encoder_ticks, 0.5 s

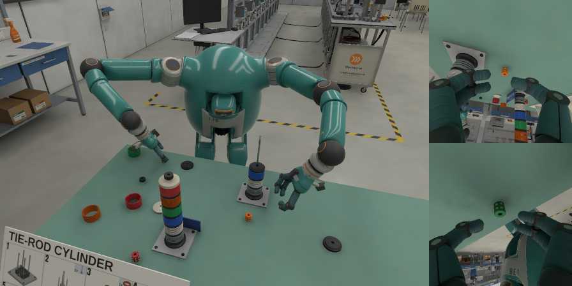R joints 82 97 -78 125 -62 64 6, 313 -261 41, -31 39 -87, -86 -50 9, 55, tips 0 -36 134, 12 35 136, -12 36 136. L joints 111 50 -98 48 -39 77 8, 637 169 95, -12 -49 -86, 99 -8 -9, 30, tips 0 24 129, 12 -23 131, -12 -23 131. Torso joints 409. Base. Camera 1316 -42 746, -84 0 -54, 0 100 1
2977,3151,1158,3469,1347,2775,2117,55,0,-36,134,12,35,136,-12,36,136,3308,2622,937,2597,1602,2918,2141,30,0,24,129,12,-23,131,-12,-23,131,409,0,0,2048

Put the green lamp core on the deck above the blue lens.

2957,3132,1149,3465,1321,2751,2121,30,0,-24,129,12,23,131,-12,23,130,3308,2622,937,2598,1602,2918,2141,30,0,25,129,12,-23,131,-12,-23,131,409,0,0,2048
